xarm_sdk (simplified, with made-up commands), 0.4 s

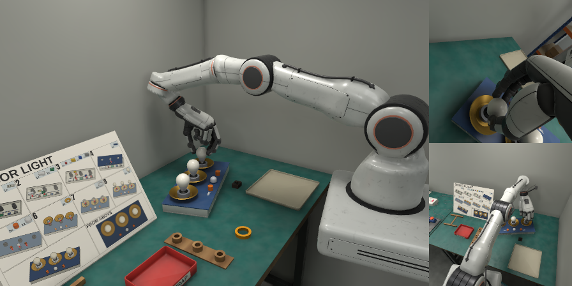R 676 -243 106, 0 -1 -100, -94 -34 0, 36, tips 20 37 176, 34 93 178, 8 96 178, -13 58 81, -31 58 74. Base. Camera 151 775 594, 39 -84 -37, -91 -41 -1
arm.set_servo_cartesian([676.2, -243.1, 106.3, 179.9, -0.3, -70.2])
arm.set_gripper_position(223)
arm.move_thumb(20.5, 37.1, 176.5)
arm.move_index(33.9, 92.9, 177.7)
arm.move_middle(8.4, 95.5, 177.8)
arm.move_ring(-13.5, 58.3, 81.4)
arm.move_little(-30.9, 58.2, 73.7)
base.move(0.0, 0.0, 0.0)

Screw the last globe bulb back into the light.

arm.set_servo_cartesian([676.9, -242.7, 106.1, 179.9, 0.1, -60.8])
arm.set_gripper_position(266)
arm.move_thumb(20.3, 32.8, 176.5)
arm.move_index(34.1, 96.8, 177.7)
arm.move_middle(8.4, 97.8, 177.8)
arm.move_ring(-13.1, 57.4, 83.0)
arm.move_little(-30.7, 57.8, 75.2)
base.move(0.2, 0.1, 0.0)
